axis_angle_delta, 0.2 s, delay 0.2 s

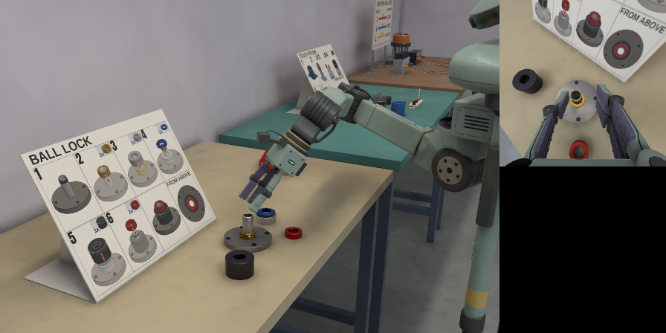R 514 432 957, 34 51 -79, 83 -56 0, 47. Base. Camera -257 1260 1423, 65 -69 -32, -73 -69 0

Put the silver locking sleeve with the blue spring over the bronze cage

position: 2.9 -8.0 0.0; rotation: -0.26 0.18 -0.95 8.8; gripper: 6.8
base: 0.0 0.0 0.0
